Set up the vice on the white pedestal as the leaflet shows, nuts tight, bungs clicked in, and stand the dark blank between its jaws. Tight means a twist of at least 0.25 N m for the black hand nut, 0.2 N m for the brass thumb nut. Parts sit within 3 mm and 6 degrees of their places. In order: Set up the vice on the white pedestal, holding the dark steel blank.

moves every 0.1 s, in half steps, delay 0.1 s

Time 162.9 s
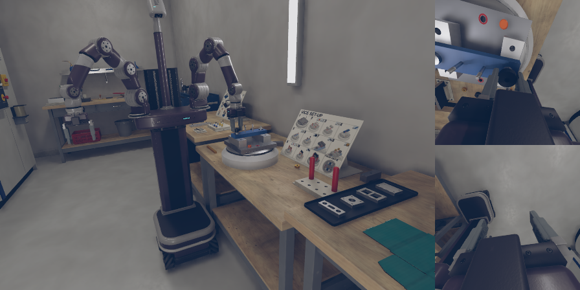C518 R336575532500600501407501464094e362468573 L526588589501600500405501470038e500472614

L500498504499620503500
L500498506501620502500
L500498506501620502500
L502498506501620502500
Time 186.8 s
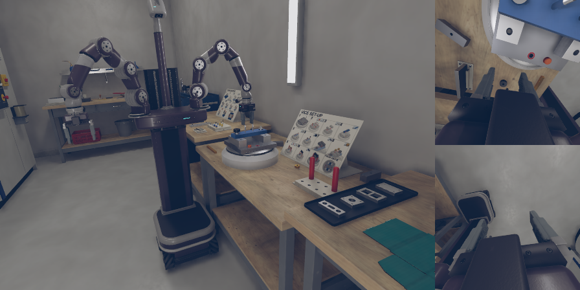C518 R336575533501600501407501464094e362468573 L546591635500600499414500448054e512472637

L475544566501422502500
L471548566502424499500
L467552561502424499500
L465556558502422499500
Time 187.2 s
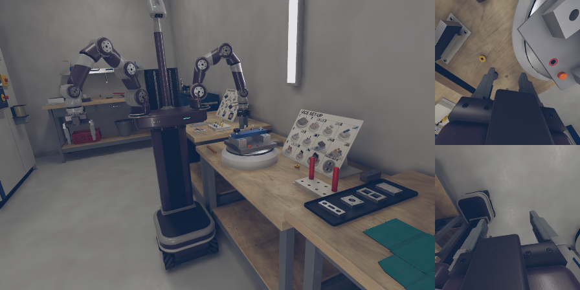C518 R336575533501600501407501464094e362468573 L541601649500600499456499410054e517477645

L462562555503422501500
L457568554503422501500
Re500498500 L457570552502424499500e507560553
Re500496500 L459568552502428499500e483564548
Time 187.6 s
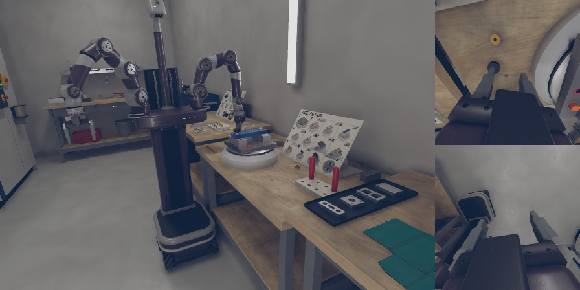C518 R336575533500600501407501464094e362468573 L534614661500600499511499401054e522487656

L463554541502442499500
L471538529500456500500
L485522515500476500500
hold
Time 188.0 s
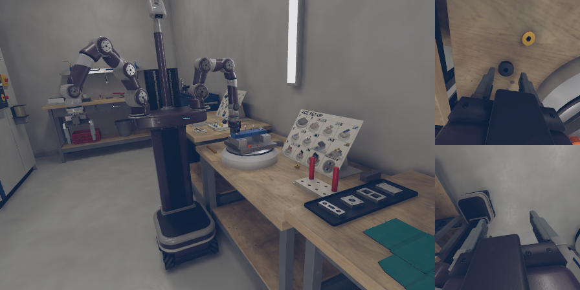C518 R336575533500600501407501464094e362468572 L527625669500600499548499412054e518498663

hold
hold
L497500499
L497502499
